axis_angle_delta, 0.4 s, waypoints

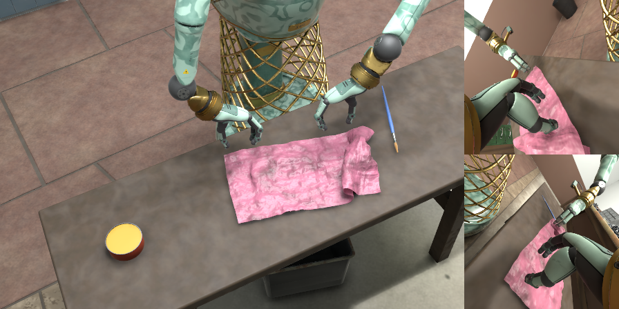R 320 -260 518, 17 -1 -98, 24 97 3, 46, tips 13 10 104, 18 68 105, 3 69 105. L 373 -45 519, 16 -7 -98, 24 97 -3, 46, tips 12 -10 104, 18 -68 105, 4 -69 105. Camera 1089 -563 1432, -61 23 -76, 42 90 -7

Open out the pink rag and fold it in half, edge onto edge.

right position: -0.3 0.1 -4.4; rotation: 0.09 -0.07 0.99 3.7; gripper: 4.6; thumb: 0.0 0.0 0.0; index: 0.0 0.0 0.0; middle: 0.0 0.0 0.0
left position: 0.4 -0.3 -4.5; rotation: 0.11 -0.07 -0.99 1.3; gripper: 4.6; thumb: 0.0 0.0 0.0; index: 0.0 0.0 0.0; middle: 0.0 0.0 0.0
